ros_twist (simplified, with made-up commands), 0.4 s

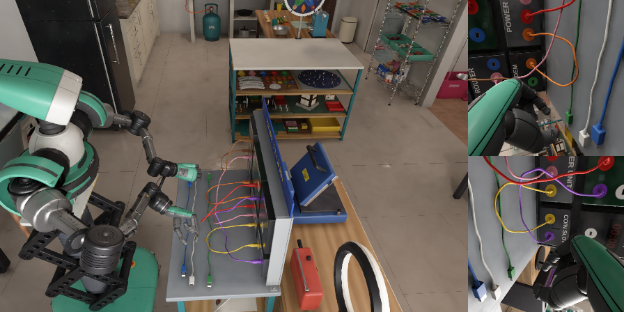R 468 -190 902, 23 -73 -65, 95 30 0, 13, tips 15 27 124, 15 66 126, 7 44 74, -10 40 66, -22 39 59. L 467 192 862, 27 72 -64, -94 35 0, 12, tips 15 -28 125, 15 -66 125, 6 -43 74, -10 -40 66, -21 -39 60. Base. Camera 566 -889 1840, 5 78 -62, 100 -6 2

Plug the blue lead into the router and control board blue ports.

right_twist: {linear: {x: -0.060, y: -0.069, z: -0.134}, angular: {x: 0.00, y: -0.01, z: -0.57}}
right_gripper: {position: 0.013}
right_thumb: {thumb_x: 0.000, thumb_y: 0.000, thumb_z: 0.000}
right_index: {index_x: 0.000, index_y: 0.000, index_z: 0.000}
right_middle: {middle_x: 0.000, middle_y: 0.000, middle_z: 0.000}
right_ring: {ring_x: 0.000, ring_y: 0.000, ring_z: 0.000}
right_little: {little_x: 0.000, little_y: 0.000, little_z: 0.000}
left_twist: {linear: {x: -0.067, y: 0.033, z: -0.054}, angular: {x: -0.01, y: 0.00, z: 0.67}}
left_gripper: {position: 0.012}
left_thumb: {thumb_x: 0.000, thumb_y: 0.000, thumb_z: 0.000}
left_index: {index_x: 0.000, index_y: 0.000, index_z: 0.000}
left_middle: {middle_x: 0.000, middle_y: 0.000, middle_z: 0.000}
left_ring: {ring_x: 0.000, ring_y: 0.000, ring_z: 0.000}
left_little: {little_x: 0.000, little_y: 0.000, little_z: 0.000}
cmd_vel: {linear: {x: 0.000, y: 0.000}, angular: {z: 0.000}}
